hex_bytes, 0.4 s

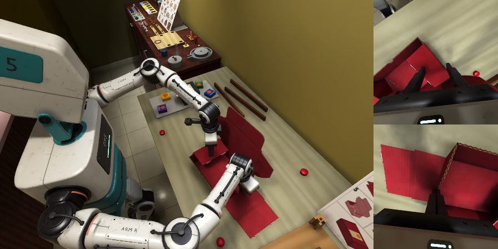R 151 857 386, 15 98 11, -57 -1 82, 2. L 27 775 560, 1 99 15, 1 -15 99, 69. Base. Camera 874, -8 74 67, 99 11 0

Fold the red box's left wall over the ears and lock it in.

800800800800800800FFF8117FD7F14CB7609BE74D800800800
